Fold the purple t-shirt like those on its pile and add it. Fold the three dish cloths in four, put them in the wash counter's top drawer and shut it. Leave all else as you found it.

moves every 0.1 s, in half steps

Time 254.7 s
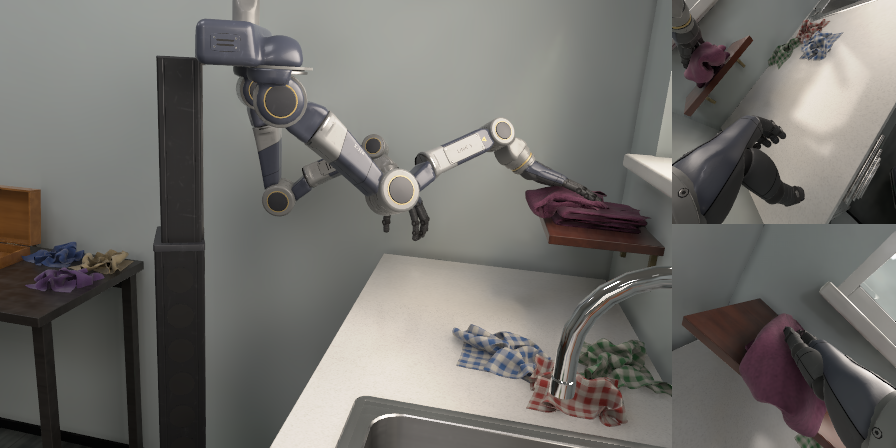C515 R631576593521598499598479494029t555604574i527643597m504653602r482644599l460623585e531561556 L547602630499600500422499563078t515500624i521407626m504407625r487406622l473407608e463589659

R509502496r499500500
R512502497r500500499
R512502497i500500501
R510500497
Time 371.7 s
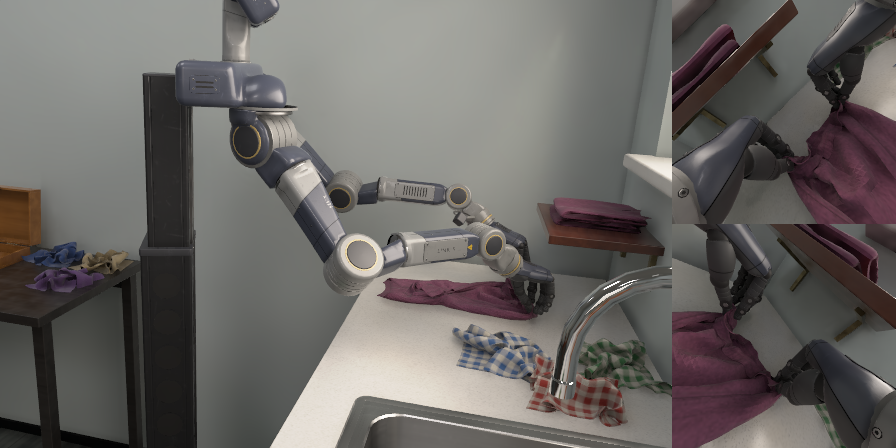C515 R614623560525596511588473540000t514543624i522548625m503548627r488547621l472549609e510585506 L615618596523597488415526545000t514461626i522448626m505447626r487453622l472451610e507578637

R497500499499494498500 L498500474496496497500
R498502501499494498500 L497504475498498496500
R498502501501496497500 L498506477498498496500
R498500501501496497500 L498514477498498496500
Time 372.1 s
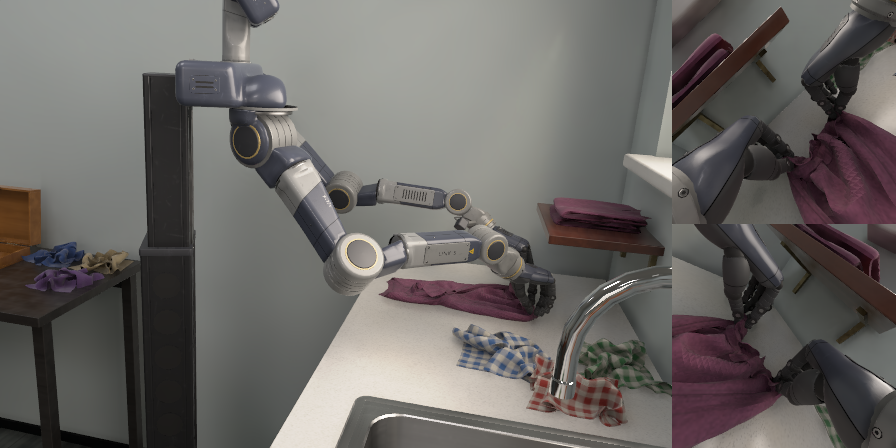C515 R615623560525596513586472543000t514543624i522548625m503549627r488547621l472549609e510584505 L615619590525596487414528543000t514461626i522448626m505447626r487453622l472451610e507578635

R496500502 L497516479498498496500
R498500501500498500500 L496514487
R496500502502498499500 L496510491499500498500
R496498502 L497504495
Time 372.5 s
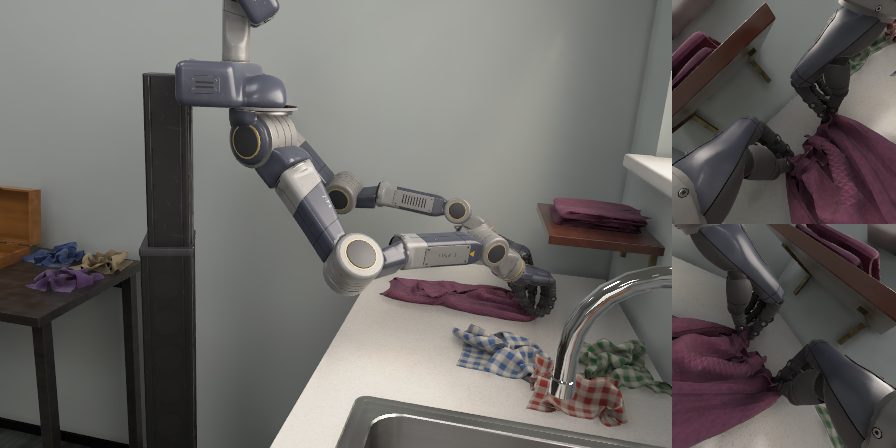C515 R615624560526596514585471545000t514543624i522548625m503549627r488547621l472549609e510584505 L615622586527595487414530542000t514461626i522448626m505447626r487453622l472451610e506578632

hold
hold
L495498503
hold
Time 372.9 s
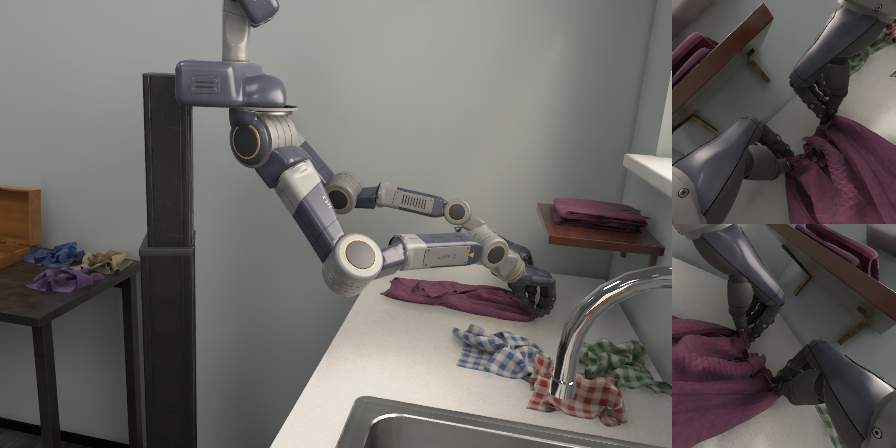C515 R615624560526596514584471545000t514543624i522548625m503549626r488547621l472549609e510584505 L615622586527595487415530542000t514461626i522448626m505447626r487453622l472451610e506578632

hold
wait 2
R496494502 L495496504
R496490502498502501500 L495490507
R495484503499506503500 L494484514501500502500
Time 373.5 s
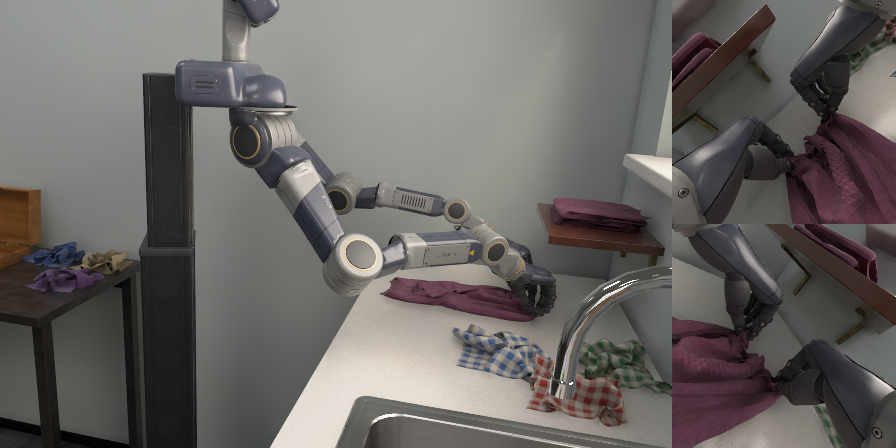C515 R614623560525596513585471544000t514543624i522548625m503549626r488547621l472549609e510584505 L615621587527595487414530542000t514461626i522448626m505447626r487453622l472451610e506578633

R492478506499508503500 L494478519502502504500
R491474504497510504500 L492472524503504505500
R490472503497512504500e509490500 L491468531503504505500
R490470503497512504500 L493470535504504507500
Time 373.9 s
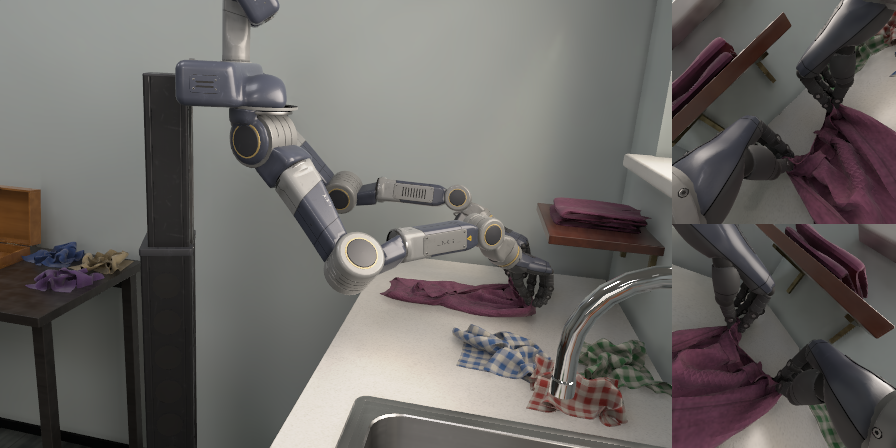C515 R613617560524597510589474537000t514543624i522548625m503548626r488547621l472549609e511584505 L614616592523597488414526545000t513461626i522448626m505447626r487453622l472451610e506578636

R489474505498512505500 L493476537504504507500
R489478505498514505500 L494478538503504505500
R489478505498516505500 L495482540501504506500
R488480503498516505500 L498484546503504505500
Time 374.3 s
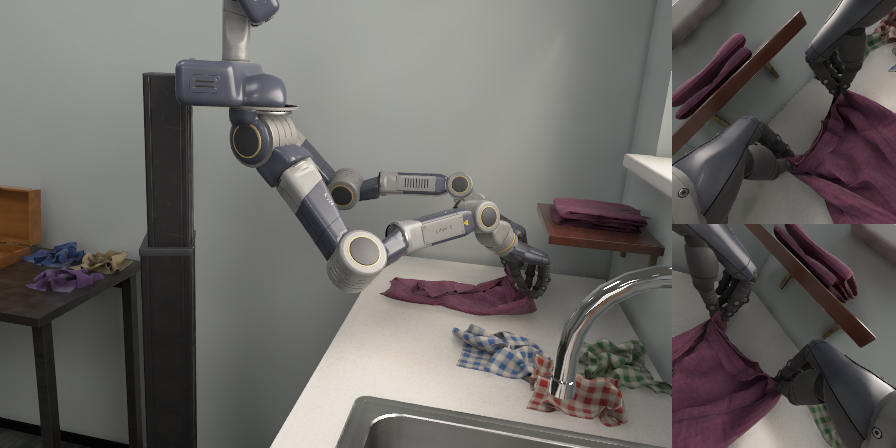C515 R611613561521598506594478527000t514543624i522548625m503548626r488547621l472549609e512583506 L613612601518598490415521548000t513461626i522448626m505447626r487453622l472451610e508577640

R488482503498516505500 L498486550502504504500e511488526
R488484503498516505500 L500488549501506502500
R491488504497516504500 L501492544501506502500
R496496502499514503500 L503500530
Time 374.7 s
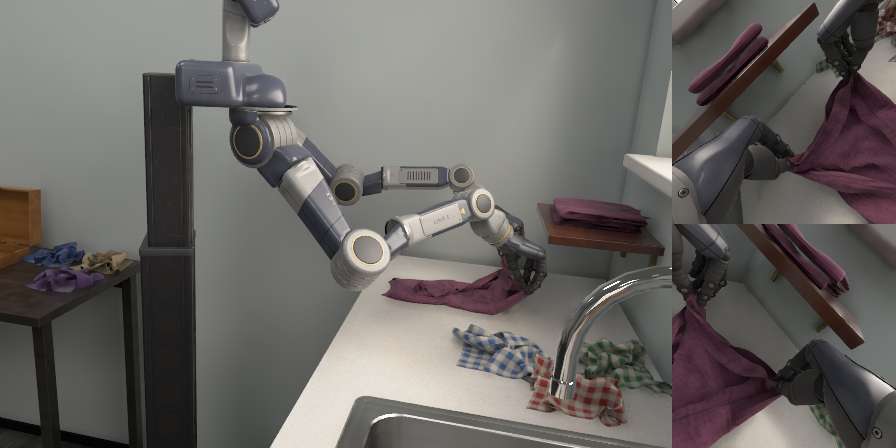C515 R609610561518598503597482516000t514543624i522548625m503548626r488547621l472549609e513583508 L614610610516598490416519551000t513461626i522448626m505447626r487453622l472451610e509575645

R502508499499510503500 L505510515
R511526495498506501500 L512526505499500498500
R518538496500506500500 L516538501498500496500
R519540497501506497500 L517542498497500495500
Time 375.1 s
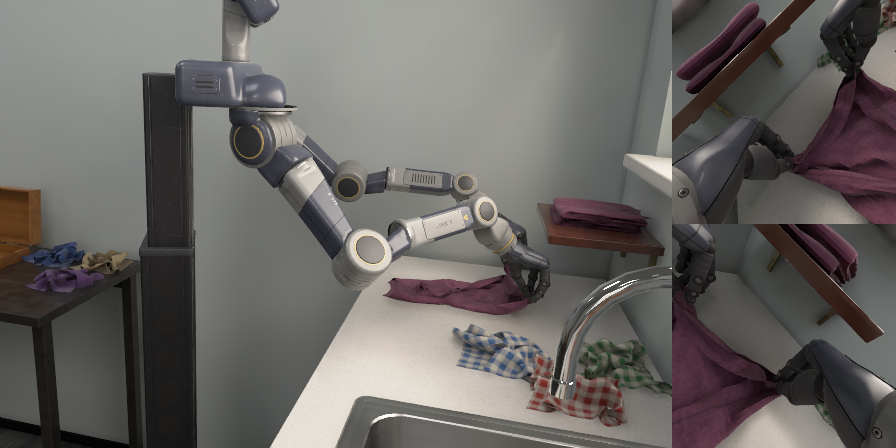C515 R613617560517599502598483511000t514543624i522549625m503548626r488547621l472549609e514583510 L617617611517598489417520551000t513461626i522448626m505447626r487453622l472451610e511572644

R516536497500506496500 L513540498497500495500
R510530497500504496500 L508532498497500495500
R506522499500504496500 L503526496
R504512498e504498503 L499516498498500496500
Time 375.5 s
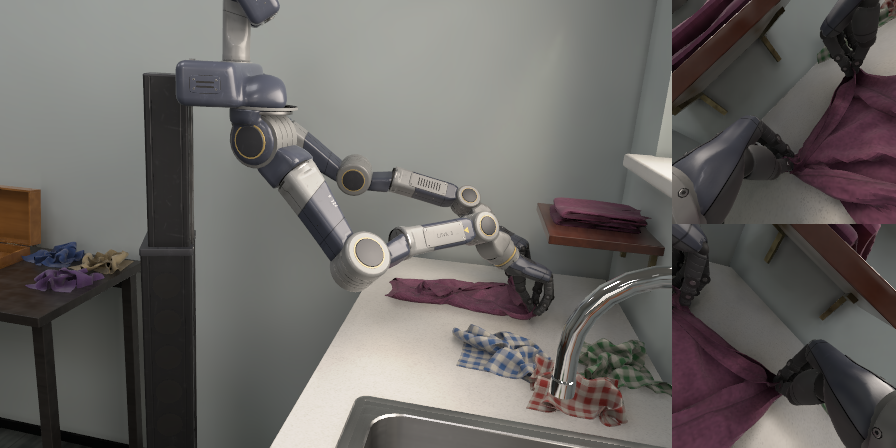C515 R615623559520598501598480508000t514543624i522549625m503548626r488547621l472549609e514585512 L620624611520597487417523551000t513461626i522448626m505447626r487453622l472451610e513567640

R502508499499502498500e504496500 L495508498
hold
L494500501
hold
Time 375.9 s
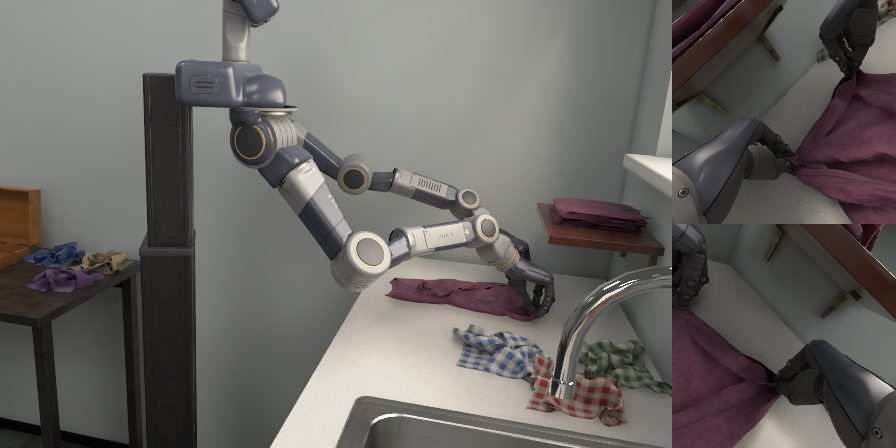C515 R616624559520598501598480507000t514543624i522549625m503548626r488547621l472549609e514585512 L620625610520597487417524551000t513461626i522448626m505447626r487453622l472451610e514566639

hold
hold
hold
L492496502
L490496503
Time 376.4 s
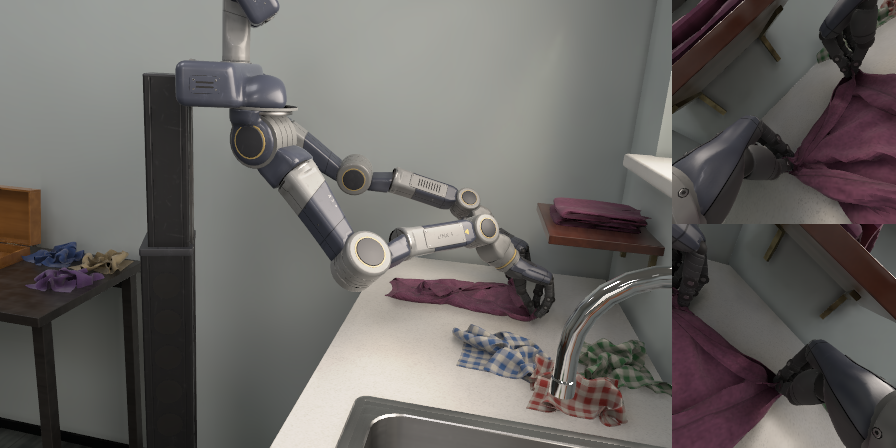C515 R616624559520598501598480507000t514543624i522549625m503548626r488547621l472549609e514585512 L620625610520597487417524551000t513461626i522448626m505447626r487453622l472451610e514567640

hold
hold
hold
Lt506461479i497521490m500511494r500498500l499498500
Lt504483492i499502498m499497497r500492500l498487501
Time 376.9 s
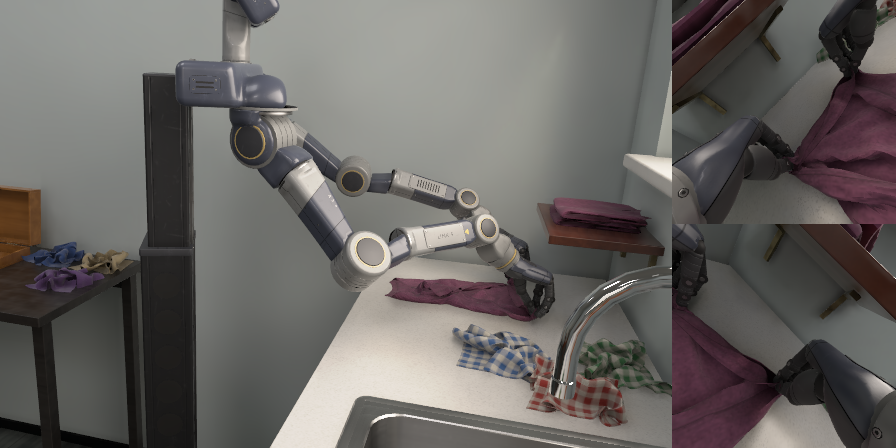C515 R616624559520598501598480507000t514543624i522549625m503548626r488547621l472549609e514585512 L620625610520597487417524551000t513460625i522448626m505446627r487452622l472450610e513568640

Lt502512499i499483500m499483499r499476501l500480501
Lt502524500i499478500m499479500r500476501l501477500
Lt501528500i499479498m500483499r501485499l501486499
Lt500516500i500489499m500492500r501491499l501492499
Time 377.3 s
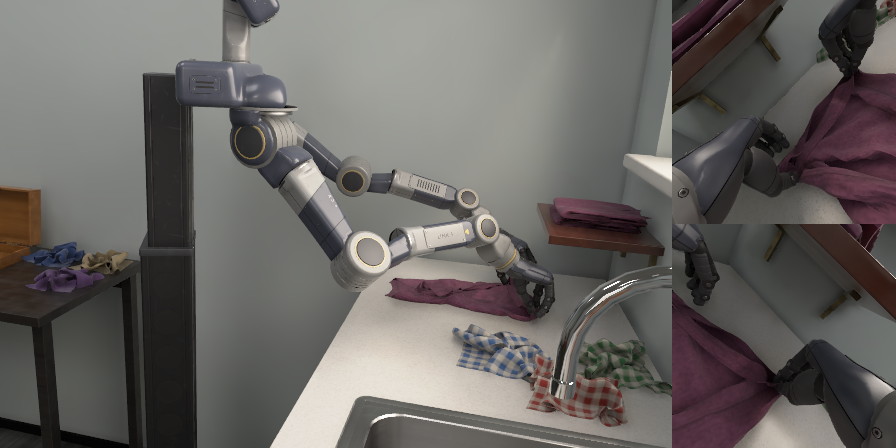C515 R616624559520598501598480507000t514543624i522549625m503548626r488547621l472549609e514585512 L620625610520597487417524551042t515482624i521425625m504425625r487428622l472426610e513568640

Lt500504500l501495499
Li500500501
Li500501500
hold
L495496503
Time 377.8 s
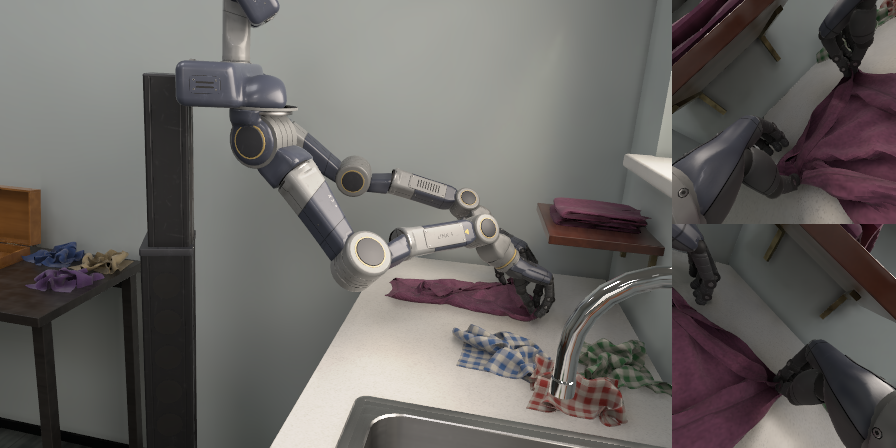C515 R616624559520598501598480507000t514543624i522549625m503548626r488547621l472549609e514585512 L620625611520597487417524551044t515483625i521424625m504424626r487424622l473421609e513568640

hold
hold
L494494501
L495494503
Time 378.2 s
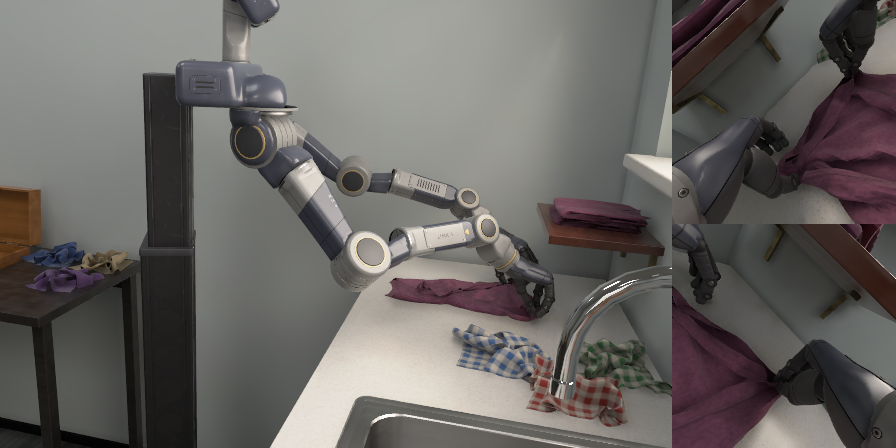C515 R616624559520598501598480507000t514543624i522549625m503548626r488547621l472549609e514585512 L620625611520597487417524551044t515483625i521424625m504424626r487424622l473421609e513568640

L495496503502500499500
hold
hold
L495496503
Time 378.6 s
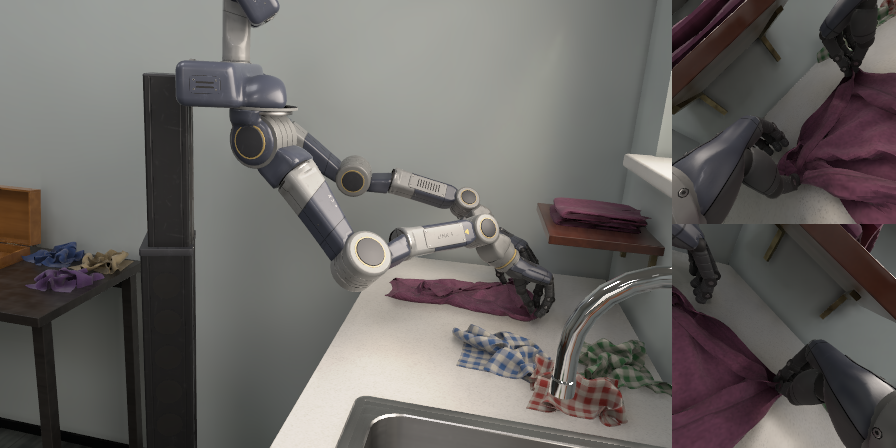C515 R616624559520598501598480507000t514543624i522549625m503548626r488547621l472549609e514585512 L620625611521597488417524551044t515483625i521424625m504424626r487424622l473421609e513568640

hold
hold
hold
L493488504
L494478505
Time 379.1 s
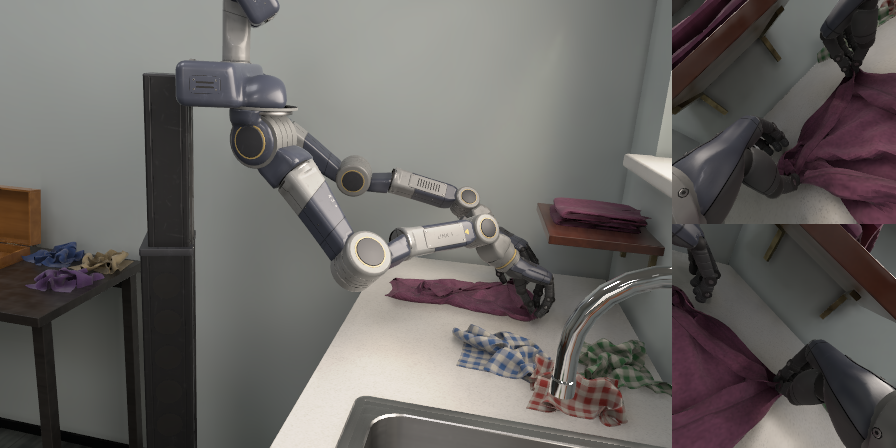C515 R616624559520598501598480507000t514543624i522549625m503548626r488547621l472549609e514585512 L620624611521597487418524551044t515483625i521424625m504424626r487424622l473421609e513568640

L492462511
L488448512500502500500
L482446513
L472454511501502502500
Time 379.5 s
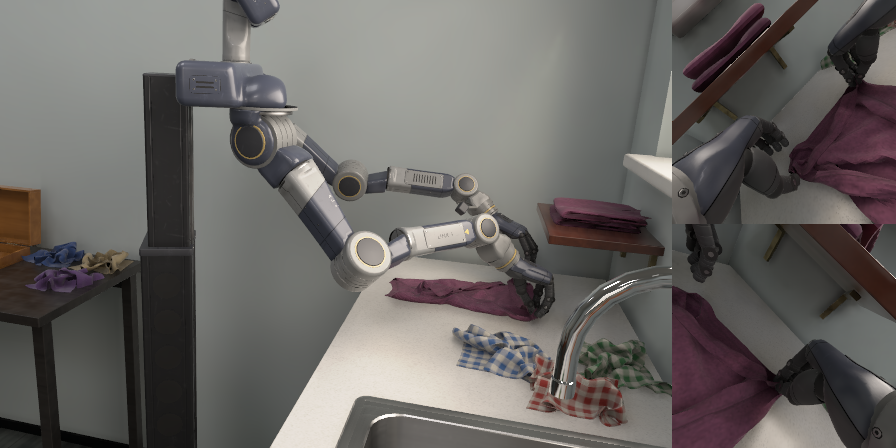C515 R616624559520598501598480507000t514543624i522549625m503548626r488547621l472549609e514585512 L619614613521597488418524552044t515483625i521424625m504424626r487424622l473421609e511572644

L458464505503502505500
L443472497504504507500
L427480491504506509500
L416484488504506509500
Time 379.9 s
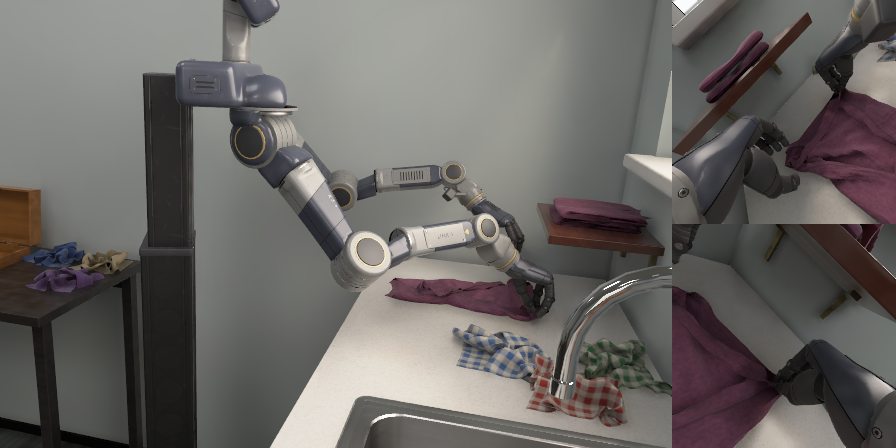C515 R616624559520598501598480507000t514543624i522549625m503548626r488547621l472549609e514585512 L607608613516598490418519555044t515483625i521424625m504424626r487424622l473421609e504581648

L408486485504504507500e459542516
L407490483505504506500e458540514
L409494482506506508500
L415496481504506509500
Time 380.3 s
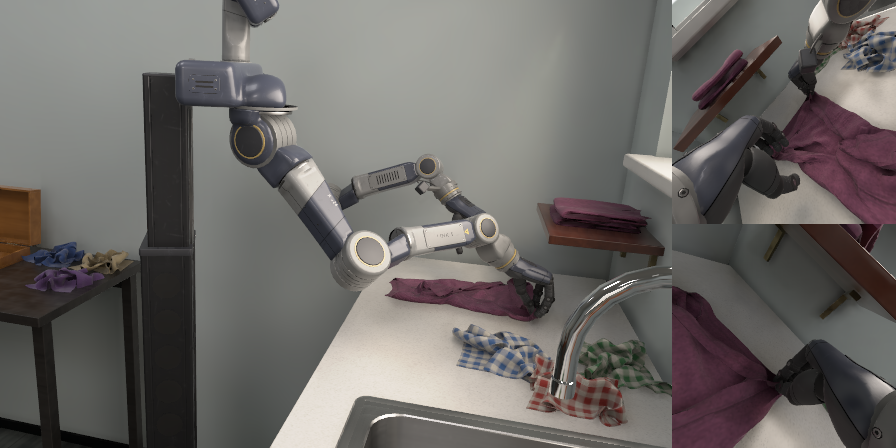C515 R616624559520598501598480507000t514543624i522549625m503548626r488547621l472549609e514585512 L587606610511599493419513558044t515483625i521424625m504424626r487424622l473421609e494590650

L421500479504504509500
L422504478504504507500
L424506477504504507500
L424508477505504506500
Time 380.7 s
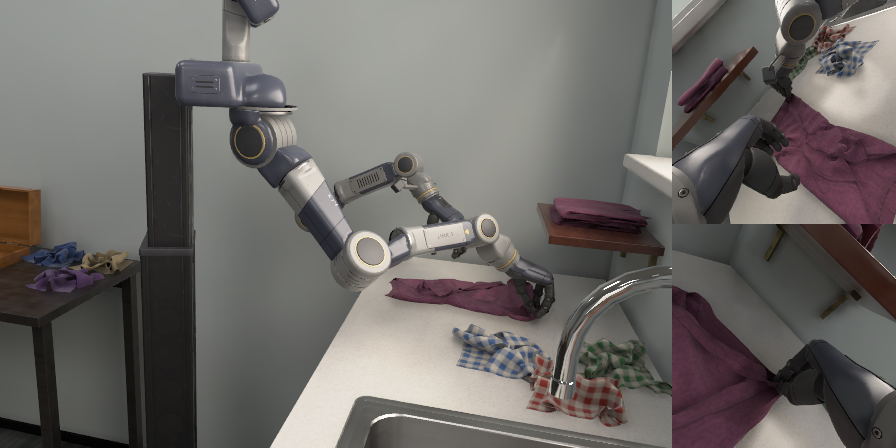C515 R616624559520598501598480507000t514543624i522549625m503548626r488547621l472549609e514585512 L570607605506600496420507560044t515483625i521424625m504424626r487424622l473421609e486597650

L425510474505504506500
L429512473504504507500
L439512476503504505500
L451512482502504504500
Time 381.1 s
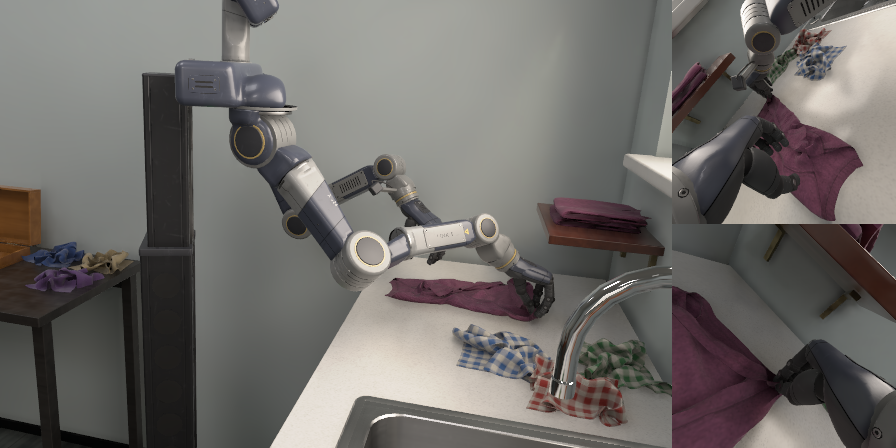C515 R616624559520598501598480507000t514543624i522549625m503548626r488547621l472549609e514585512 L555609599502600499422502562044t515483625i521424625m504424626r487424622l473421609e479601648

L467510487502502504500
L480506492
L489502496
hold
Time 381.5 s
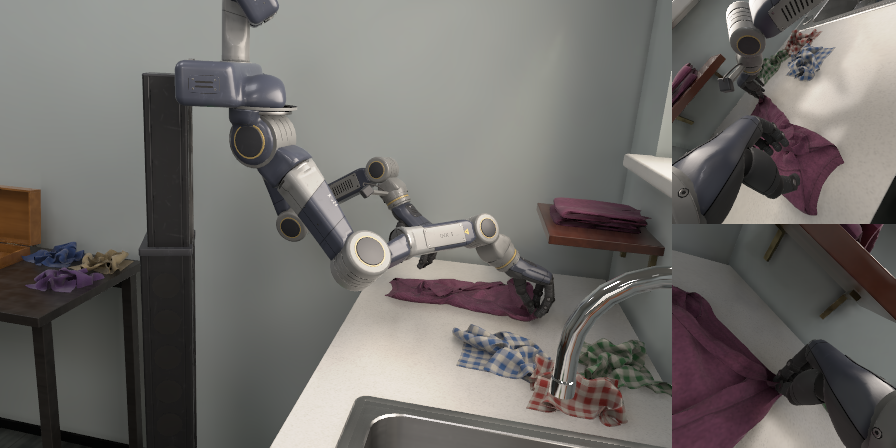C515 R616624559520598501598480507000t514543624i522549625m503548626r488547621l472549609e514585512 L551611597500600500422500563044t515483625i521424625m504424626r487424622l473421609e476603647

hold
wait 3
L501500502
L503500501
hold
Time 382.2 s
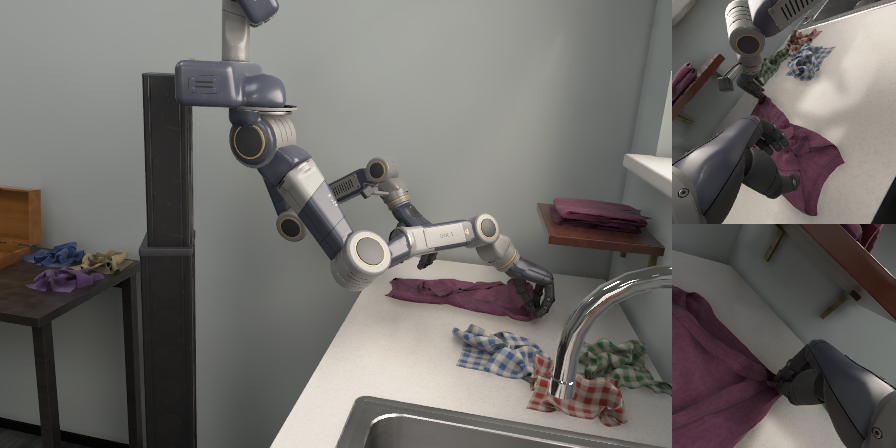C515 R616624559520598501598480507000t514543624i522549625m503548626r488547621l472549609e514585512 L551611597500600500422500563044t515483625i521424625m504424626r487424622l473421609e476602647

hold
hold
L510506497499498498500
L522516494498494496500
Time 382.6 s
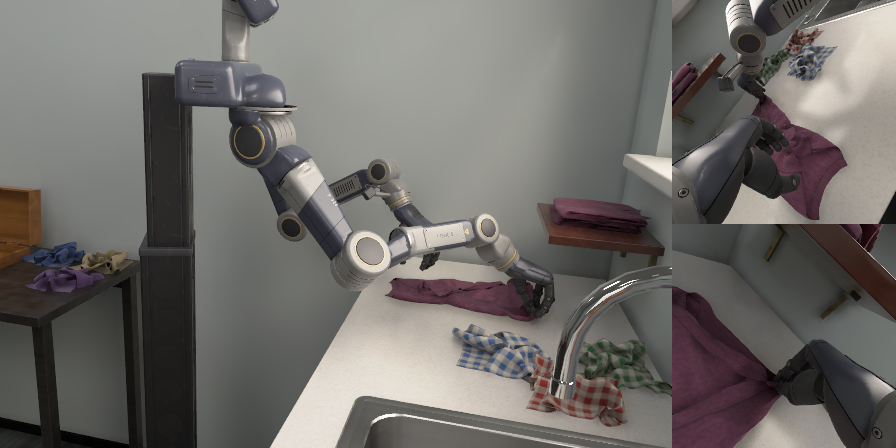C515 R616624559520598501598480507000t514543624i522549625m503548626r488547621l472549609e514585512 L553612597501600499422501562044t515483625i521424625m504424626r487424622l473421609e476602647

L526526494497490495500
L524532495496488493500
L513538496497490495500
L502542499
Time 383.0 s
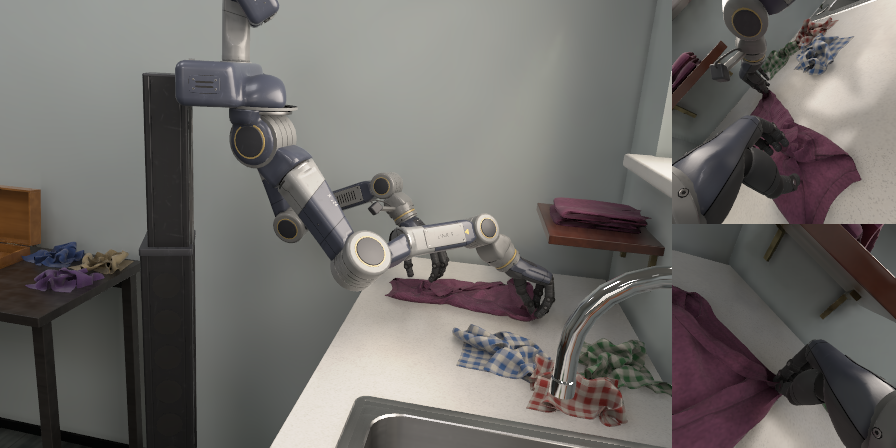C515 R616624559520598501598480507000t514543624i522549625m503548626r488547621l472549609e514585512 L558620595504600498417505556044t515483625i521424625m504424626r487424622l473421609e474603646

L498538501
L498530501
L498516501
hold
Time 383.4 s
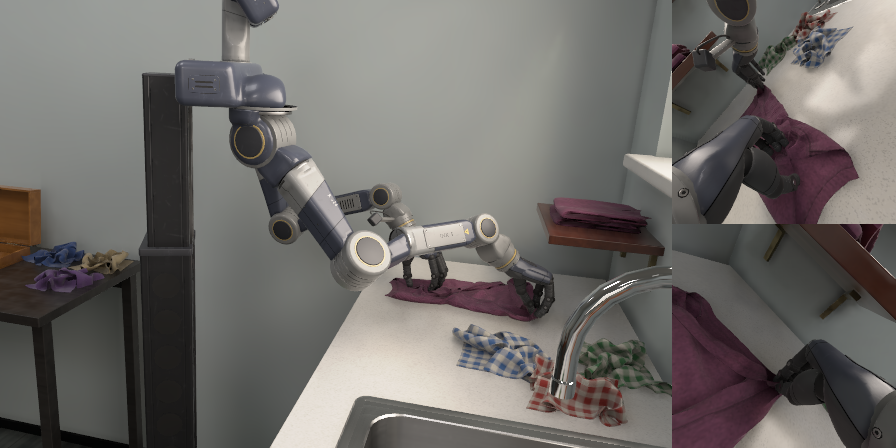C515 R616624559520598501598480507000t514543624i522549625m503548626r488547621l472549609e514585512 L558626595505600498417505556044t515483625i521424625m504424626r487424622l473421609e471605646

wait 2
L496500502
L496502502
L498504501
L498504501
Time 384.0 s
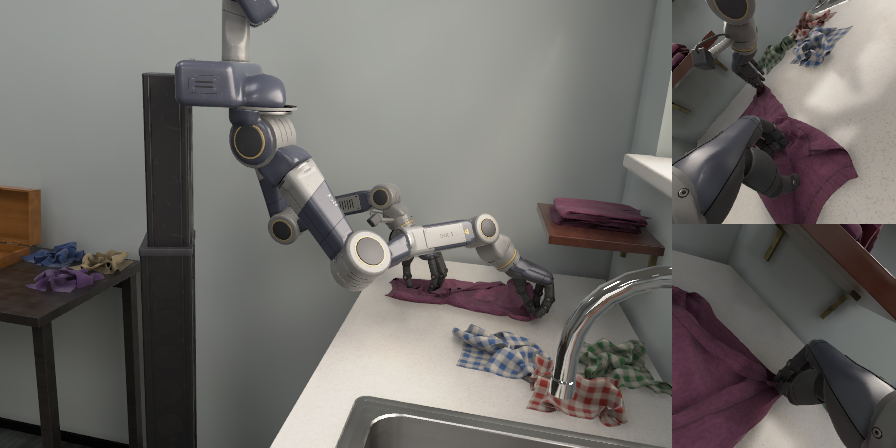C515 R616624559520598501598480507000t514543624i522549625m503548626r488547621l472549609e514585512 L558626595505600498417505556044t515483625i521424625m504424626r487424622l473421609e471605646

L498504501
hold
L498502501
L498504501
